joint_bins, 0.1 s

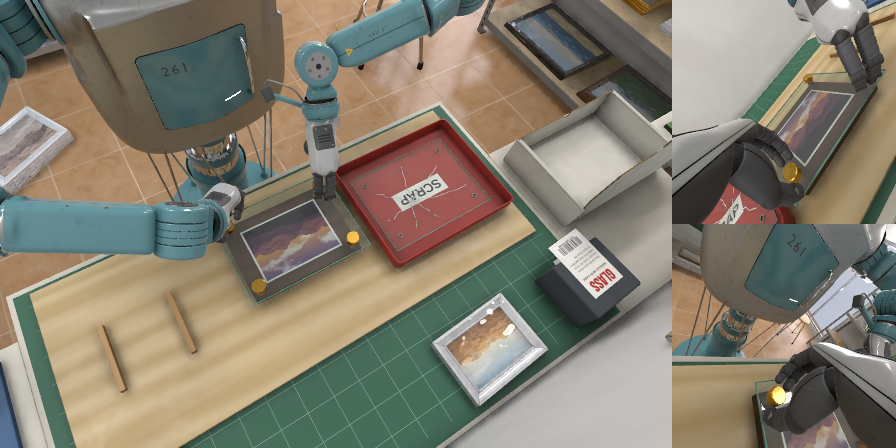R joints 100 33 -104 98 127 -66 -80, 397 -81 66, 0 0 -100, -68 73 0, 35, tips 15 22 124, 24 71 125, 6 72 125. L joints 105 41 -113 140 41 -73 95, 397 110 67, -1 0 -100, -96 27 1, 35, tips 15 -22 124, 24 -71 125, 6 -72 125. Torso joints 288. Base. Camera 770 -123 768, -36 28 -89, 51 86 6

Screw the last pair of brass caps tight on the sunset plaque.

127 114 129 115 128 104 97 92 128 128 128 128 128 128 128 128 128 125 112 132 122 142 100 166 93 128 128 128 128 128 128 128 128 128 128 128 128 128
